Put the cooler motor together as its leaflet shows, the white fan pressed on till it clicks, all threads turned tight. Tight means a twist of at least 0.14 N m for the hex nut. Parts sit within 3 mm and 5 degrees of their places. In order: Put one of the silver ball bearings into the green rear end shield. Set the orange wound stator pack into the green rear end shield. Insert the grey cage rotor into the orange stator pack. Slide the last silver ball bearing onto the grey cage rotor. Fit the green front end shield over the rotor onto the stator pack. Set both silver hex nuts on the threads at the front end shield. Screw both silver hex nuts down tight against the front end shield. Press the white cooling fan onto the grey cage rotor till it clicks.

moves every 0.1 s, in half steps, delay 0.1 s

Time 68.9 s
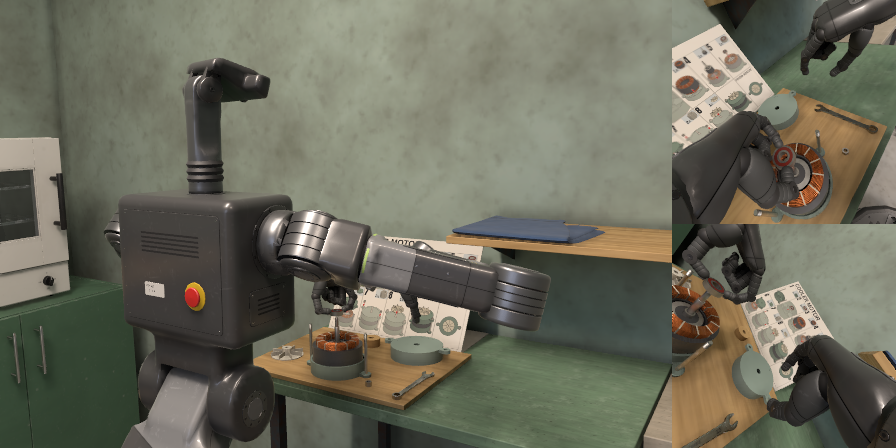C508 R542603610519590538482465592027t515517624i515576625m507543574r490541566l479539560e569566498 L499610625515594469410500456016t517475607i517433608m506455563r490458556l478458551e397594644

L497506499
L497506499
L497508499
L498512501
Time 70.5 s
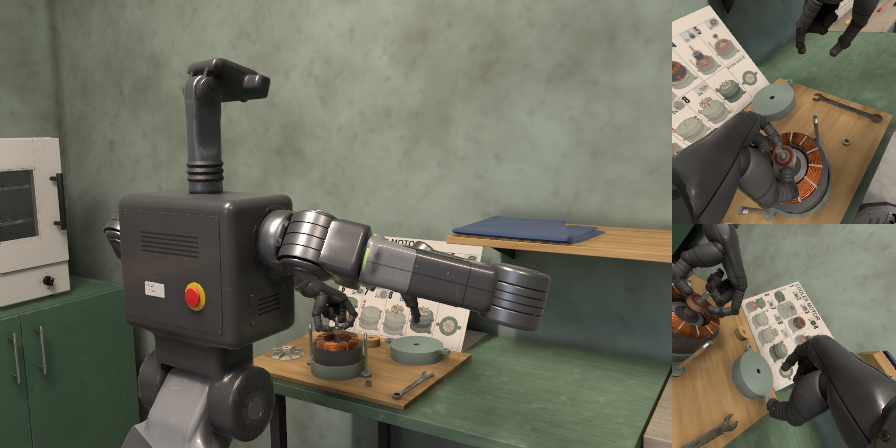C508 R542603611519590538482465592027t515517624i515576625m507543574r490541566l479539560e569566498 L499621625514594469410499456016t517475607i517433608m506455563r490458556l478458551e395598641

L497514499
L500508500
hold
hold
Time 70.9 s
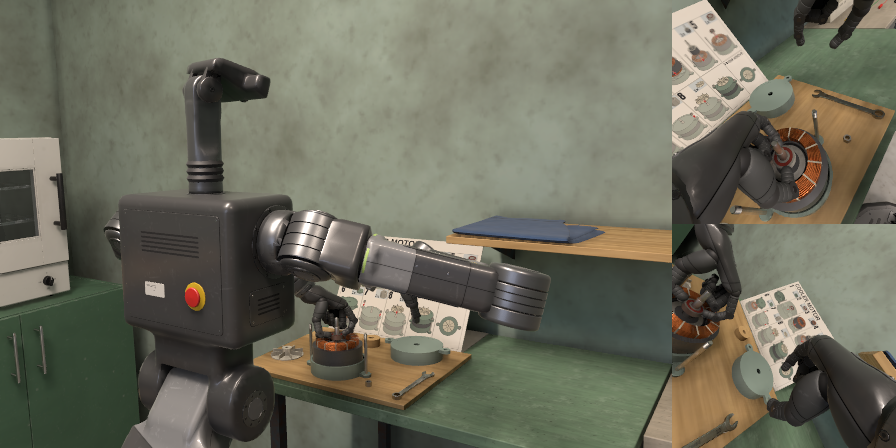C508 R542603611519590538482465592027t515517624i515576625m507543574r490541566l479539560e569566498 L499624625514594469410499456016t517475607i517433608m506455563r490458556l478458551e394599640

L497498499
hold
Ri500502501
Rt500493501i500509501
Rt500483502i500519501
Rt500475499i500524498 Lt499495498r500499500
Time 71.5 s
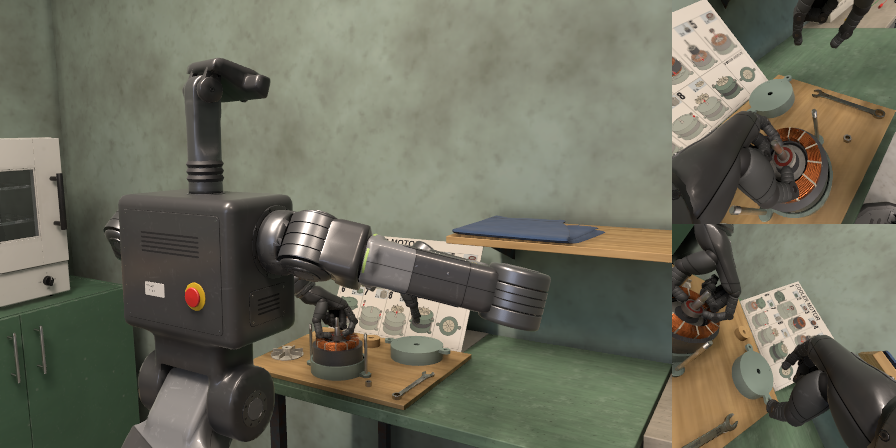C508 R542603611519590538482465592034t515513625i515582626m507543574r490541566l479539560e569566498 L499624625514594469410499456016t517475607i517433608m506455563r490458556l478458551e394599640

Rt500478497i500519497
Rt500487497
Ri500504499
hold
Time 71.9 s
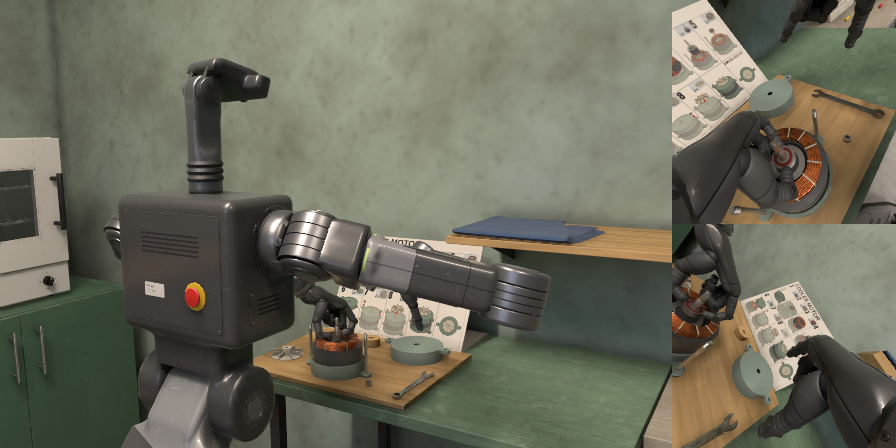C508 R542603610519590538482465592071t515488623i515605624m507543574r490541566l479539560e569566498 L499624625514594469410499456016t516475607i517433608m506455563r490457556l478458551e394599640

hold
R504498505497504503500t500509502i500497501 Lt500496498i501506498
R510498513496508506500t500515502i500492502 L498494501t500499500i500502500
R519498524494512511500t500515499i500489501 L498482501t500501500i500499500
R524502531492516517500t500511494i500487499 L498468501t500502500i500499500
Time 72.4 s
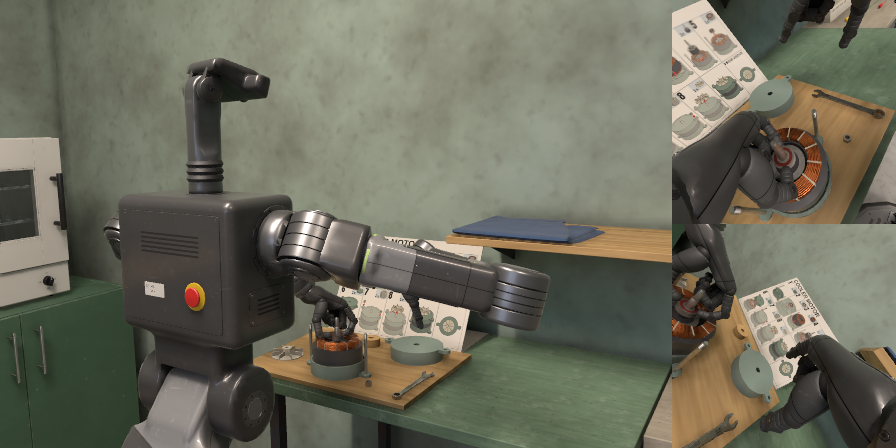C508 R543603612518592536486466593057t515499625i515600625m507543574r490541566l479539560e569566499 L499624625513594469410499456016t515475607i517432609m506455563r490457556l478458551e394599640

R532506539490520522500t500510487i500489493 L498450501t500502499i500498499
R536508543489524524500t501511485i500488486e503504549 L500438500t500503500i500498500
R542514547489526526500t501510488i501489484e502504551 L501436502499498498500t500506500i499493500m500501504r500502503l500501503
R542518547490526528500i501490490 L505444507497494499500t500504500m500502507r500503504
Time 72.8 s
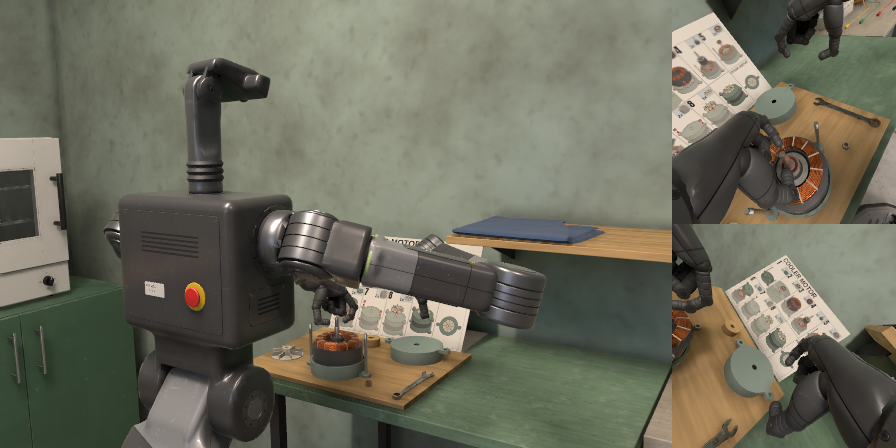C508 R549605619509596528503472596033t516514610i515582615m507543574r490541566l479539560e570567507 L499615625514594469410499456021t515478607i517430608m506455563r490457556l478458551e396596642

R541526546491526530500i501497496 L519460520497488499500m500502507r500502506l501502506
R540528544493528529500t500503499i500497499 L536474534498484496500i500499499m500500506
R539534540495528530500i500497499 L552494550498478494500t501500500m500499504r500501503l500500503
R535540537495528530500t500508498i501491497m500500498r500500498l500501498 L563508560498474494500m500499503r500500502l500500502
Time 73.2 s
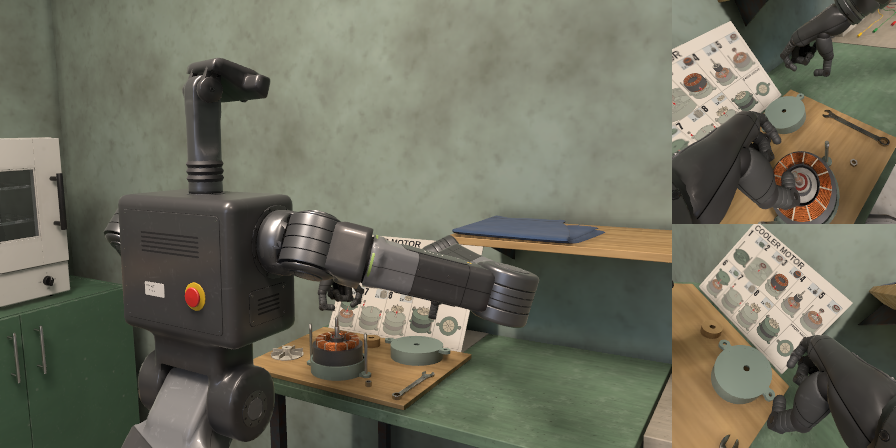C508 R557611628494597522525481595025t516519606i516575608m507543574r490541566l479539560e569569516 L504608629518593469414500449025t516481606i516425608m506457572r490460563l479461557e401593644

R531544532498528531500t500501500i500498500m499500500r500499500l500501500 L568522569498470494500r500500502l500500502e547502493
R527548528500528530500t501507499i501493498m500500498r500500498l500501499 L574530571499468494500r500500502
R521552519504526529500t500497501i499504501m500500501r500500501l500500501 L572540572499468492500r500500502
R514552513505524526500 L572548567499468492500
